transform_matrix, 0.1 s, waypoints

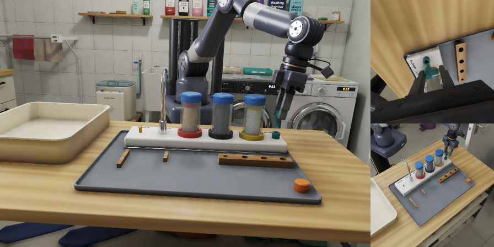R 627 111 117, -4 -17 -98, 97 -25 0, 36. Camera 1370 -334 318, -93 22 -28, 22 98 3
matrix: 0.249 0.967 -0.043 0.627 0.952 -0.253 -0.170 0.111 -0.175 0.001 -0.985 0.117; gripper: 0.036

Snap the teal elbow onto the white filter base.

matrix: 0.250 0.967 -0.045 0.623 0.952 -0.254 -0.168 0.114 -0.174 -0.001 -0.985 0.111; gripper: 0.026
